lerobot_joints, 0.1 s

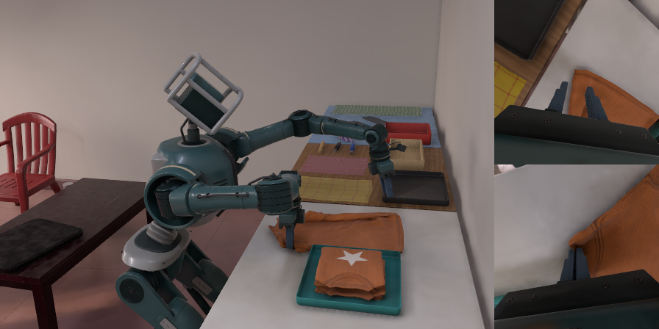R joints 102 17 -102 116 -84 77 -82, 328 -6 16, 1 0 -100, 0 100 0, 2. L joints 106 40 -106 70 94 -80 50, 610 304 93, 22 6 -97, 35 -93 2, 34. Torso joints 218. Base. Camera 626 -1529 781, -26 92 -31, 97 26 -3
{"right_j1.pos": 101.5, "right_j2.pos": 16.7, "right_j3.pos": -102.5, "right_j4.pos": 116.5, "right_j5.pos": -84.3, "right_j6.pos": 76.9, "right_j7.pos": -82.1, "right_grip.pos": 2, "left_j1.pos": 105.9, "left_j2.pos": 40.1, "left_j3.pos": -105.9, "left_j4.pos": 70.0, "left_j5.pos": 93.9, "left_j6.pos": -79.9, "left_j7.pos": 49.9, "left_grip.pos": 31, "t1.pos": 217.9, "forward.pos": 0.0, "left.pos": 0.0, "turn_left.pos": 0.0}

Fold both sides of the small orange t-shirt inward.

{"right_j1.pos": 101.3, "right_j2.pos": 16.6, "right_j3.pos": -102.7, "right_j4.pos": 116.4, "right_j5.pos": -84.5, "right_j6.pos": 76.7, "right_j7.pos": -82.2, "right_grip.pos": 0, "left_j1.pos": 103.7, "left_j2.pos": 38.8, "left_j3.pos": -105.5, "left_j4.pos": 66.6, "left_j5.pos": 95.3, "left_j6.pos": -80.3, "left_j7.pos": 48.3, "left_grip.pos": 31, "t1.pos": 217.7, "forward.pos": 0.1, "left.pos": 0.0, "turn_left.pos": 0.0}
